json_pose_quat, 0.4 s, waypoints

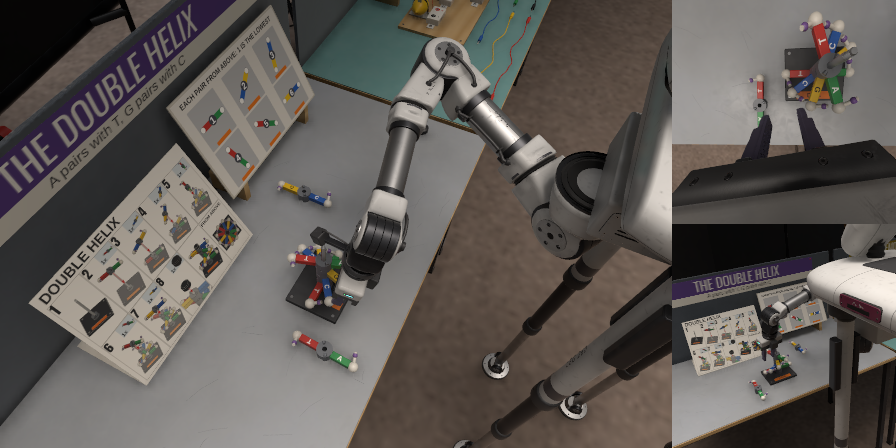R 575 224 938, 26 5 -96, 20 -98 0, 36. Base. Camera 386 610 1803, 26 -50 -83, -89 -45 0
{"arm": {"position": [0.575, 0.224, 0.938], "rotation": [0.011, -0.986, -0.101, -0.132], "gripper": 0.036}, "base": [0.000, 0.000, 0.000]}

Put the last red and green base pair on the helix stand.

{"arm": {"position": [0.538, 0.299, 0.900], "rotation": [0.005, -0.991, -0.019, -0.130]}, "base": [-0.001, 0.000, 0.000]}
